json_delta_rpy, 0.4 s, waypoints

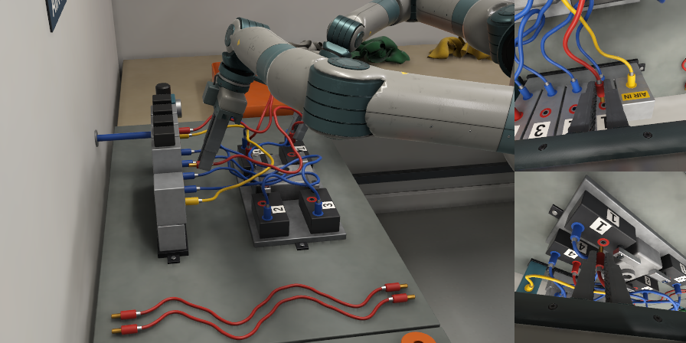R 524 -305 942, 45 35 -82, -62 78 -1, 13. L 720 -74 993, 34 5 -94, -14 99 0, 13. Base. Camera 628 1043 1583, -1 -88 -48, -100 1 0

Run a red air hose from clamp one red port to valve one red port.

{"right": {"position": {"x": -0.1, "y": 1.8, "z": -2.1}, "rotation": {"roll": 0.2, "pitch": 0.2, "yaw": 0.0}, "grip": 0.00}, "left": {"position": {"x": -0.1, "y": -0.1, "z": 0.2}, "grip": 0.00}, "base": {"forward": -0.2, "left": 0.0, "turn_left": 0.0}}
